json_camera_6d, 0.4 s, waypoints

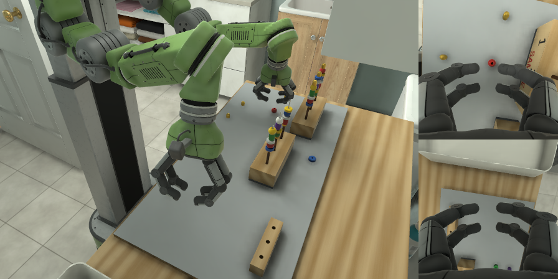R -35 105 560, -11 93 36, -95 -20 23, 24, tips 18 -21 130, 18 20 131, -18 20 130, -18 -20 130. L 217 -140 1055, 9 57 82, 95 20 -24, 26, tips 18 21 131, 18 -21 131, -18 -21 131, -18 20 130. Base. Camera 649, 0 -77 -64
{"right": {"position": [-0.035, 0.105, 0.560], "rotation": [-0.288, 0.316, -0.904, -0.952, -0.198, 0.234], "gripper": 0.024, "thumb": [0.018, -0.021, 0.130], "index": [0.018, 0.020, 0.131], "middle": [-0.018, 0.020, 0.130], "ring": [-0.018, -0.020, 0.130]}, "left": {"position": [0.217, -0.140, 1.055], "rotation": [0.300, -0.796, 0.526, 0.950, 0.200, -0.240], "gripper": 0.026, "thumb": [0.018, 0.021, 0.131], "index": [0.018, -0.021, 0.131], "middle": [-0.018, -0.021, 0.131], "ring": [-0.018, 0.020, 0.130]}, "base": [0.000, 0.000, 0.000]}

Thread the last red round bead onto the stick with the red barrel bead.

{"right": {"position": [-0.034, 0.105, 0.560], "rotation": [-0.288, 0.316, -0.904, -0.952, -0.198, 0.234], "gripper": 0.024, "thumb": [0.018, -0.021, 0.130], "index": [0.018, 0.020, 0.130], "middle": [-0.018, 0.020, 0.130], "ring": [-0.018, -0.020, 0.130]}, "left": {"position": [0.235, -0.133, 1.100], "rotation": [0.267, -0.813, 0.518, 0.960, 0.177, -0.217], "gripper": 0.026, "thumb": [0.018, 0.021, 0.131], "index": [0.018, -0.021, 0.130], "middle": [-0.018, -0.021, 0.130], "ring": [-0.018, 0.020, 0.130]}, "base": [0.000, 0.000, 0.000]}
